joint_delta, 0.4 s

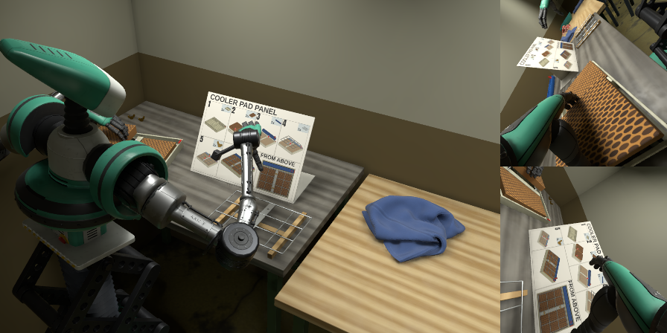R joints 31 64 -15 126 68 -54 -21, 513 -206 1031, 51 -1 -86, 50 82 28, 96, tips 15 -33 109, 21 127 110, 4 128 111, -12 128 107, -30 122 87. L joints -24 54 41 116 93 -79 -68, 373 407 913, 21 8 -97, -41 91 -1, 96, tips 15 25 116, 21 -120 116, 4 -119 119, -13 -117 116, -28 -111 98. Torso joints 251. Base. Camera -563 -1126 1923, 63 55 -56, 65 -76 -1

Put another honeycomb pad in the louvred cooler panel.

R501501502502501498501500t500499499i500501499m500500500r500500500l500501499 L473479491511476540479500t498483506i500514506m500516504r500504502l500500500 T499 B500500500
